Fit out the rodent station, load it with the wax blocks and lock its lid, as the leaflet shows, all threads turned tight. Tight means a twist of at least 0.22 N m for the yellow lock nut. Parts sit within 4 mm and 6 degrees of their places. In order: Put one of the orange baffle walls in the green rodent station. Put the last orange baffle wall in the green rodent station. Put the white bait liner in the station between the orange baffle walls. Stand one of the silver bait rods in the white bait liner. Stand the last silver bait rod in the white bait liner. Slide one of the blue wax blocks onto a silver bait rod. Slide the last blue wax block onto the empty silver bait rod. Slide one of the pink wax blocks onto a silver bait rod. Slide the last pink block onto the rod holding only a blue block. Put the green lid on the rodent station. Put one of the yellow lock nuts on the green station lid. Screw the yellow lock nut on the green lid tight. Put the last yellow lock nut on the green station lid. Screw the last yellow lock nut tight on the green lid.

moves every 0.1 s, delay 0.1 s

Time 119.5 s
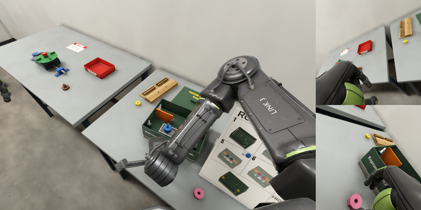C549 R500637307501600500494500600048t515516625i524579626m506578625r490540566l479539559e555556326 L402569316500600500485500401011t515471624i515435626m506456574r490460566l479461559e369541225

hold
R500503498
R499508496e497512498
R499515495e501523496
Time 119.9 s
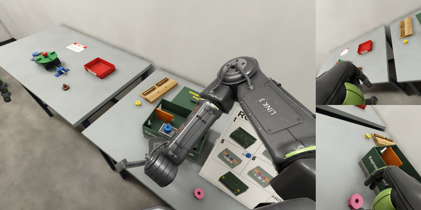C549 R499638307500600500495500600048t515516625i524579626m506578625r490540566l479539559e555557326 L402569316500600500485500401011t515471624i515435626m506456574r490460566l479461559e369541225

R499521497e502526495
R501521498
R501516499
R501509500
